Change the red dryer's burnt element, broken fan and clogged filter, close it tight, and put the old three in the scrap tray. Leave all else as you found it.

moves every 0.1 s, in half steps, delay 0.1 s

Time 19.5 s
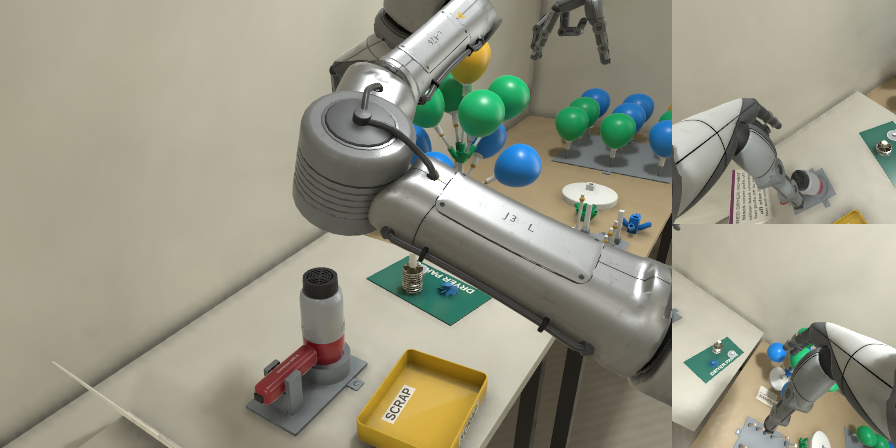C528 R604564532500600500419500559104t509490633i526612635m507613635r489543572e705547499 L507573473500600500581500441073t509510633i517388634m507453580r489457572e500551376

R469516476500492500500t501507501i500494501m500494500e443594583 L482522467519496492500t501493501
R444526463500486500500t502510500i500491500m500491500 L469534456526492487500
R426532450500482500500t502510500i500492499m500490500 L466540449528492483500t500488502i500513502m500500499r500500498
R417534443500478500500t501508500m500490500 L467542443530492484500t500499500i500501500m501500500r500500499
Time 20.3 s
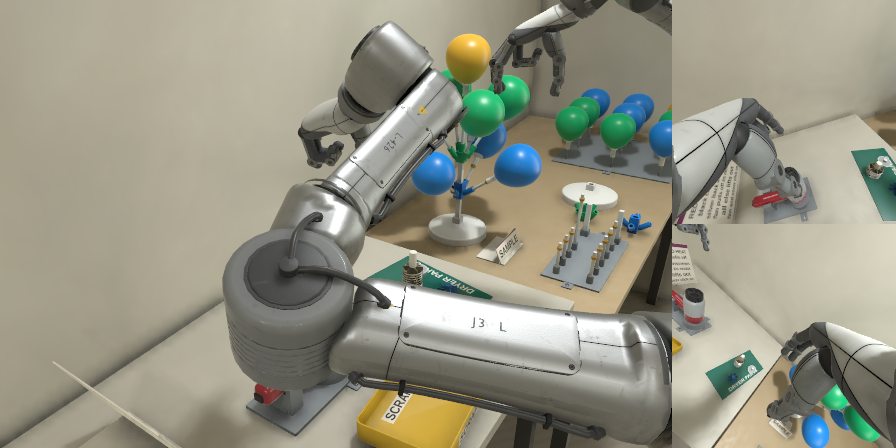C528 R579575517500600499408500540078t511504634i526600635m506598635r489543571e677572522 L497587458515592535586505450057t510499635i516400636m507453580r489457571e487573347

R416538445500478500500t500503500i500498500m500498500r500499500 L468546448530492484500
R416538445500478502500t499495500i500501500m500501500r500500501 L468544448530492484500e506572408
R417536443500478502500r500500501 L470544448532490484500e514572407
R417536443500478502500 L472546448532490484500
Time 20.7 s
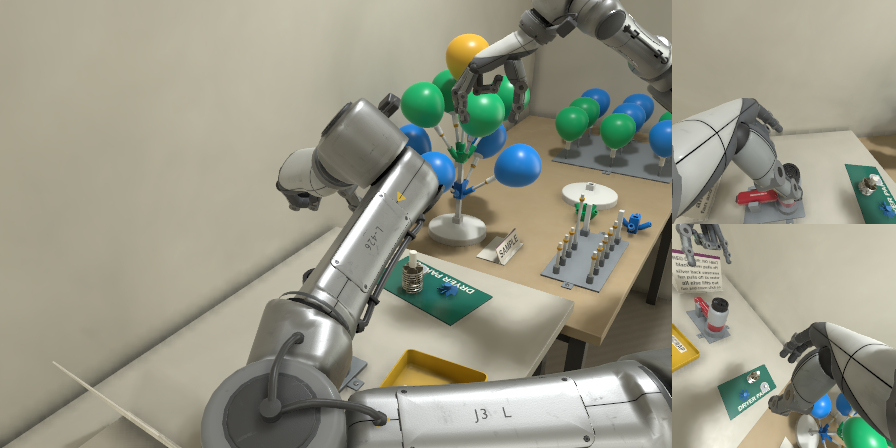C528 R560584505501600500403501524068t512510634i526595636m506595635r489543571e656579526 L490596449522579556590506457062t510503634i516396636m507453581r489457571e486589326

R416538445502478502500 L470546448532492484500
R416540445502478502500 L470546450532492484500
R416538445500478500500 L470546452532492484500
R418538447500478500500 L472546452532492484500
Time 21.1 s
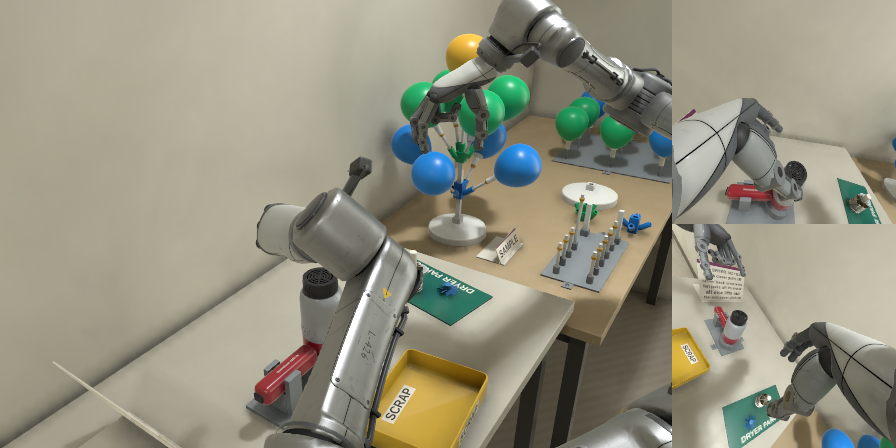C528 R542592494500600500400500508075t511505634i526596636m506596635r489543571e636586525 L484605438526561575593504464062t510503634i516396636m507453581r489457571e492606307

R418538447500478502500 L474546454532492484500
R418538447500480502500 L477540461528492485500
R418538449500480502500 L482530469521494491500
R418540449500478502500 L492516485513496496500
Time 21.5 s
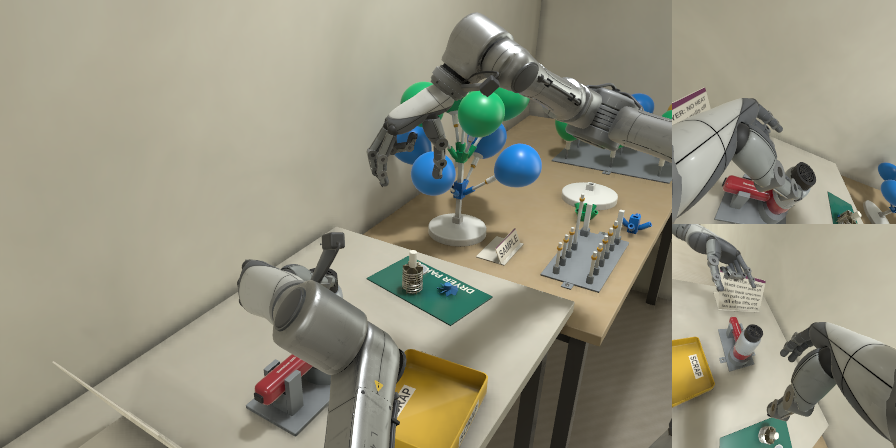C528 R523601482501600500400501492075t511505634i526597636m506596635r489543571e618591520 L478614429527539588595501470062t510503634i516396636m507453581r489457571e502623294

R418538449500478502500
R418538449500478502500
R418538449499480504500
R422536452499480504500
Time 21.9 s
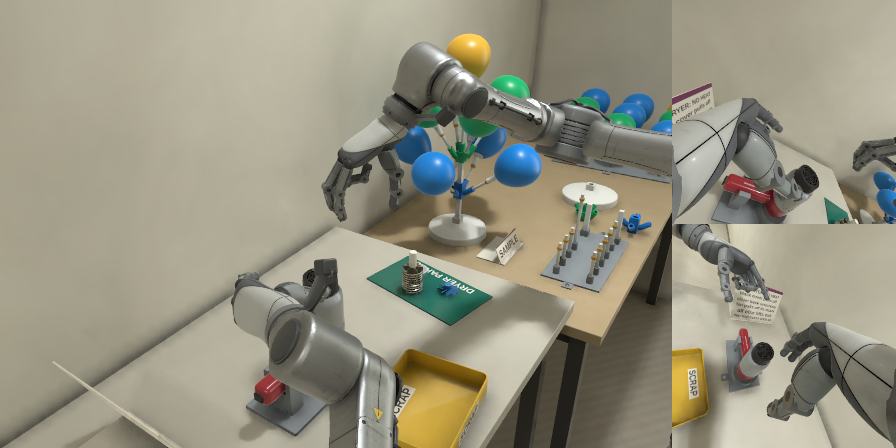C528 R502611469501600500404502473075t511505634i526597636m506596635r489543571e597596509 L476616427526534590596500472062t510503634i516396636m507453581r489457571e506628292

R429534455500480502500
R446524467500486502500
R464516479500492502500 L504498501
R485508492500496502500
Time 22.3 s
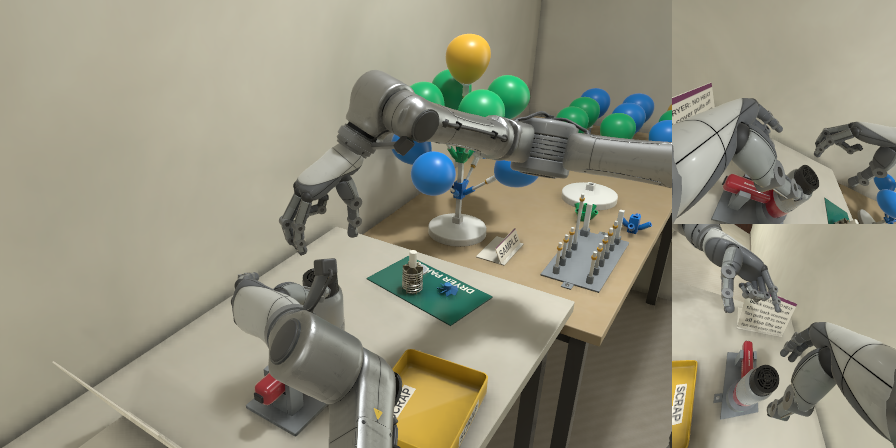C528 R488617460501600500408501461075t511505634i526597636m506597635r489543571e586598501 L476616427526534590596500472062t510503634i516396636m507453581r489457571e505628293

R498500500
hold
R504498501500500502500
hold
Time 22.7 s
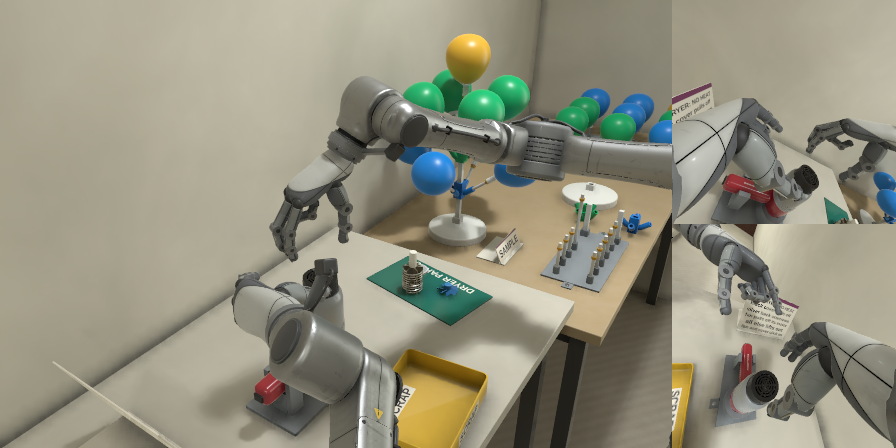C528 R486618459501600501408501460075t511505634i526597636m506597635r489543571e585598500 L477616427526534590596500472062t510503634i516396636m507453581r489457571e506628293

hold
hold
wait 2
R506496503 L506496501
hold
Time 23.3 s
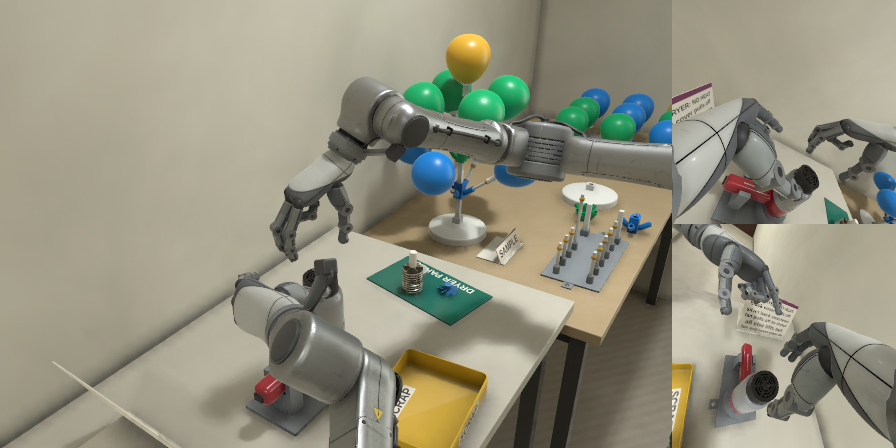C528 R486618459500600500408500460075t511505634i526597636m506597635r489543571e586598500 L477616427526534590596500472062t510503634i516396636m507453581r489457571e506628292

hold
hold
Rt500501500i500499500m500499500 L505518507t500499500i500501500
Rt500507500i500497500m500496500r500500499 L508542513500500498500t500494501i500507501m500500499r500500499e508532513
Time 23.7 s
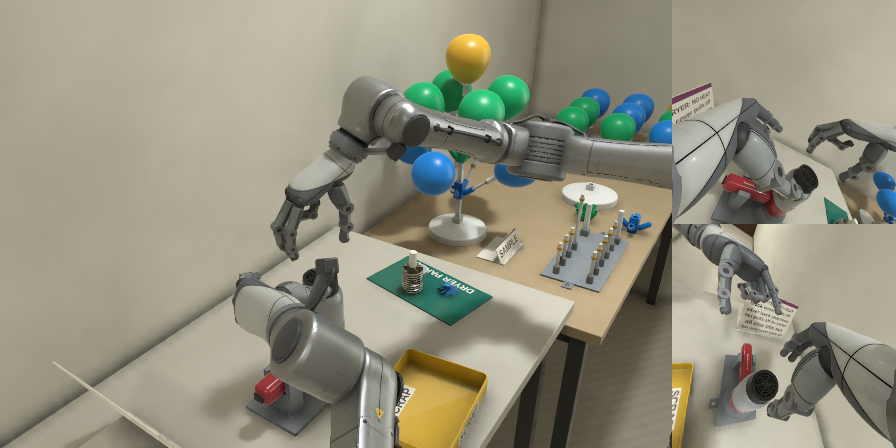C528 R486618459500600500408500460075t511505634i526597636m506596635r489543571e586598500 L477616427526534590596501472062t510503634i516396636m507453581r489457571e505628293

R504498501t500500499i500499500m500499500r500501500 L509568521502500498500t500500499i500501500r501500500e519556523
R504500501t500505500i500497500m500497500r500501500 L511590528t500496501i500505501r500500499e530576530
R504514501t500497500i500501500m500502500r500500501 L512600532502500500500t500502499i500496499r500500501e540584535
R504532501 L514600534504500499500e545582540
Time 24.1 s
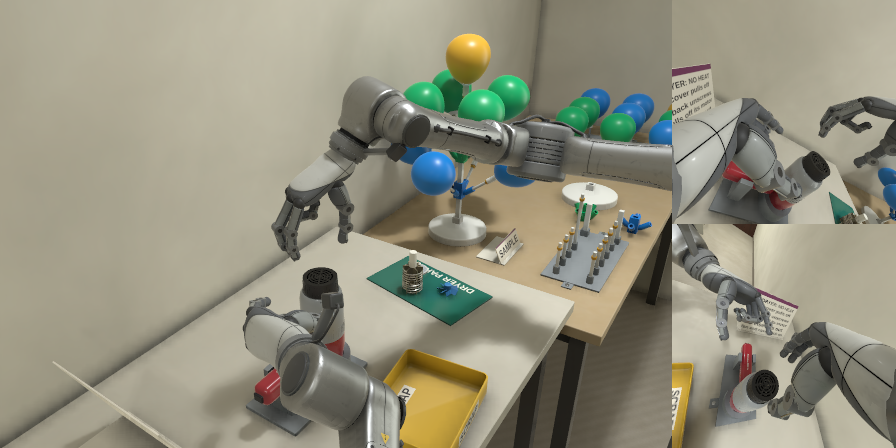C528 R487619459500600501408500460069t512509634i526594636m506594635r489544571e586599501 L479635433527533591596500471057t510499634i516400636m507453580r489457571e512644298

R502544500 L518584547i500496499e540574553
R502546500 L523564559e530562566
R504542501 L523534570e517546573
R504536501 L523512570e507530573
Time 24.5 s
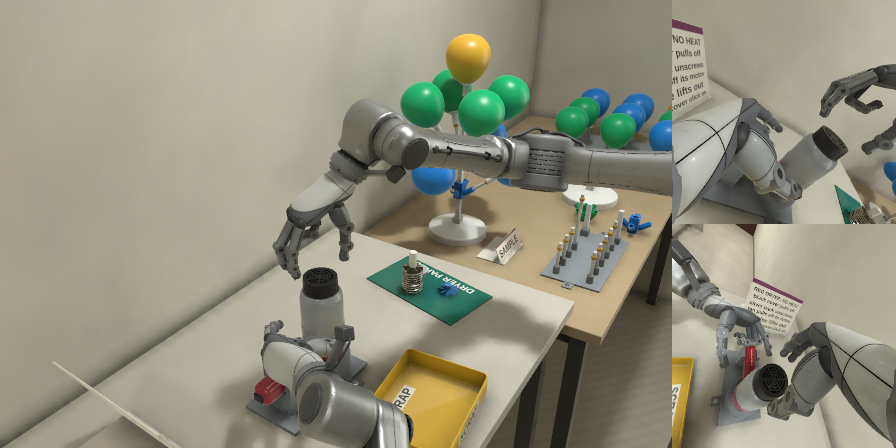C528 R486628459500600500408501460073t511506634i526595636m506596635r489544572e587604500 L482649443528531591596500471060t510501633i516396635m507453580r489457572e518655307

R504532501 L521500559r500500499e502520565
R504528499 L516498544e502512551
R502514498 L511496526e500506530
Le500502512
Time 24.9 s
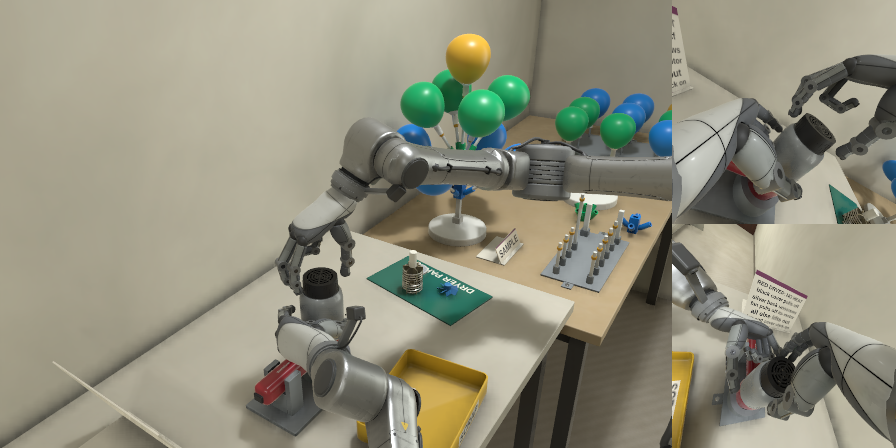C528 R487635459500600500408500460073t511506634i526595636m506596635r489544572e588608500 L486650456527531591596500471060t510501633i516396635m507453580r489457571e520660321

hold
hold
R504500501
hold
hold
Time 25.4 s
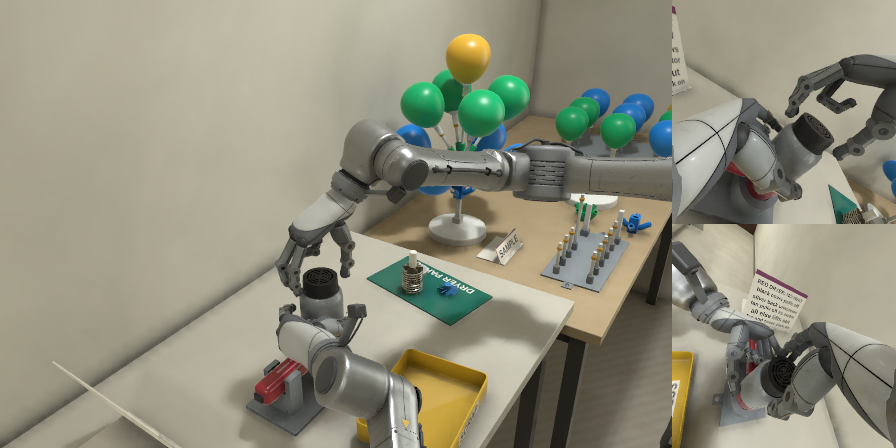C528 R487635459500600500408500460073t511506634i526595636m506596635r489544572e588609500 L485650455527531591596500472060t510501633i516396635m507453580r489457571e520661321

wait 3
R502496498 L500498498
hold
R502498498
hold
hold
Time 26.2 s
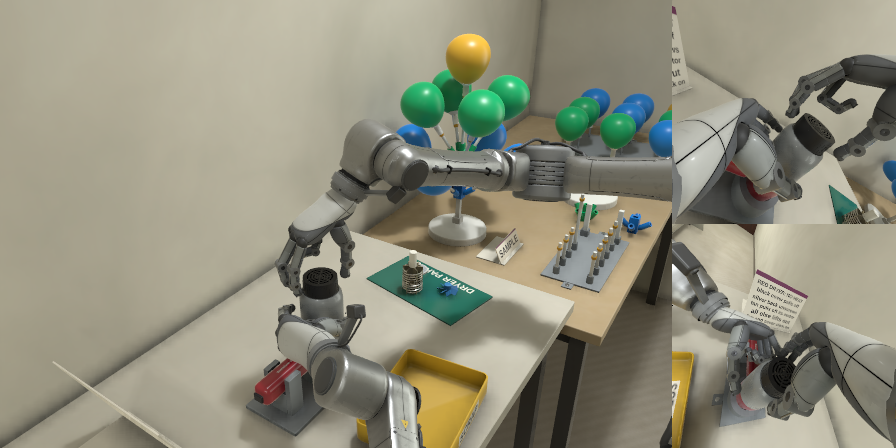C528 R487635459500600500408500460073t511506634i526595636m506596635r489544572e588608500 L485650455527531591596500472060t510501633i516396635m507453580r489457571e520660321

Rt500501500i500499500m500498500 Lt500497500i500503500
Rt501505500i500495500m500495500 Lt501493500i500506500
Rt501508500i500492500m500492500 Lt501490500i500509500
Rt502510500i500490500m500490500 Lt502489500i500510500
Rt502511500i500489500m500489500 Lt502489500i500510500
Rt502510500i500489500m500489500 Lt501495500i500511500
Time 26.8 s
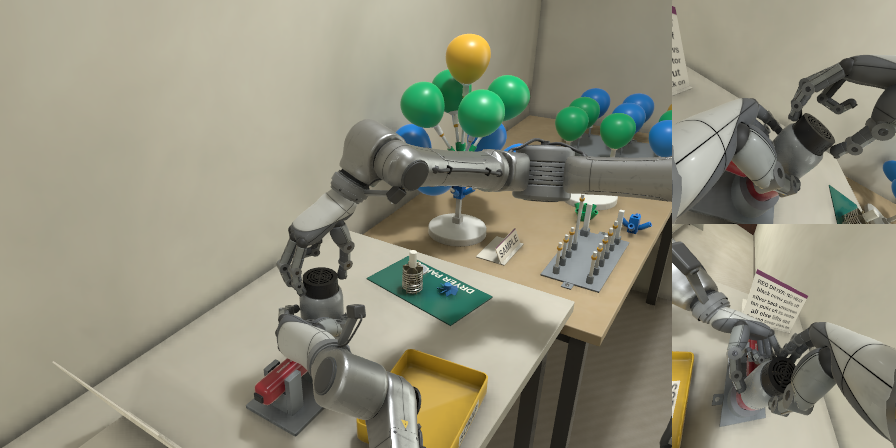C528 R487635459500600500408500460055t513515634i526586636m506587635r489544572e588609500 L485650455527531591596500472045t512491634i516407635m507453580r489457571e520660321

Rt500504499i500497499m500497499r500500499 Lt501485500i501515500m500500499r500500499
Rt501522496i499491498m500491497r500500497 Lt502468496i503530496m500500497r500500497
Rt503538489i498484496m500484494 Lt504454489i505542490m500500496r500500497
Rt504542487i498480496m500480494r500500497 Lt504456489r500500497
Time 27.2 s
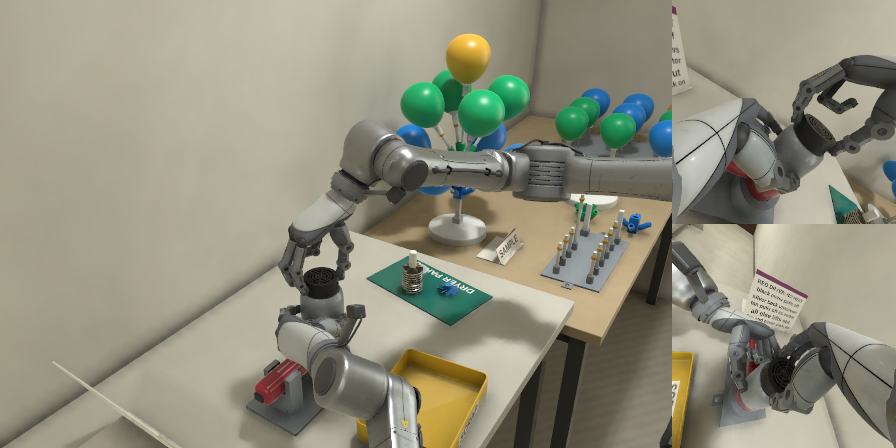C528 R486635459500600500408500460050t513518634i526584635m506584635r489544569e588609500 L485650455527531591596499472042t512489634i517409636m507453577r489457569e520660321

R502496500t504543486i498477495m500478493r500500497 Lt504456489i504543489m500500497r500500497
R502490500t504542487r500500497 L504498501t504457489m500500497r500500497
R502484498t504542487i497477495r500500497 Lt504457489m500500497r500500497
R502478498t504542486r500501497 L502500500t504457489m500500497r500499497
